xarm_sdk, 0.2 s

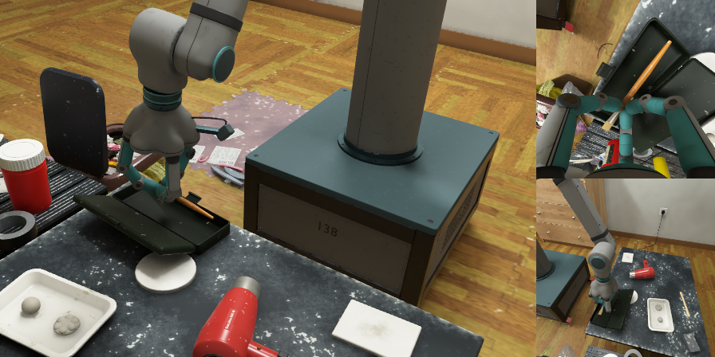R 577 -181 57, 0 -11 -99, 100 2 0, 7, tips 0 -18 161, 9 6 162, -9 6 162. Camera 1158 397 622, -71 -44 -55, -55 84 4
arm.set_servo_cartesian([576.7, -181.3, 57.1, 179.9, 6.1, 91.3])
arm.set_gripper_position(30)
arm.move_thumb(0.0, -18.1, 161.0)
arm.move_index(8.5, 6.1, 161.7)
arm.move_middle(-8.8, 5.9, 161.7)

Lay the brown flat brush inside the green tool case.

arm.set_servo_cartesian([577.8, -190.4, 53.2, 179.7, 6.9, 91.4])
arm.set_gripper_position(0)
arm.move_thumb(0.0, -14.1, 158.7)
arm.move_index(4.5, 3.0, 157.3)
arm.move_middle(-3.7, 2.2, 157.6)
